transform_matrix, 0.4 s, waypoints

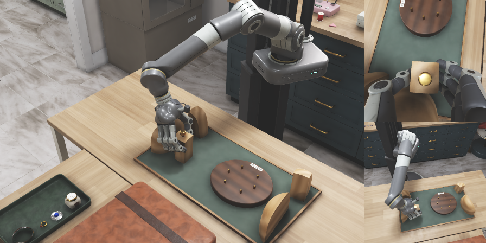R 377 -577 91, 34 25 -91, 59 -81 0, 50, tips 0 -39 176, 30 34 178, 0 34 178, -30 34 178. Base. Camera 1592 -913 1198, -75 21 -62, 29 96 -3
matrix: 0.732 0.589 0.343 0.377 0.535 -0.808 0.247 -0.577 0.423 0.003 -0.906 0.091; gripper: 0.050; thumb: 0.000 -0.039 0.176; index: 0.030 0.034 0.178; middle: 0.000 0.034 0.178; ring: -0.030 0.034 0.178
base: 0.000 0.000 0.000

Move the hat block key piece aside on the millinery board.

matrix: 0.750 0.560 0.351 0.377 0.509 -0.828 0.235 -0.576 0.423 0.002 -0.906 0.098; gripper: 0.032; thumb: 0.000 -0.007 0.165; index: 0.030 0.017 0.174; middle: 0.000 0.016 0.174; ring: -0.030 0.017 0.174
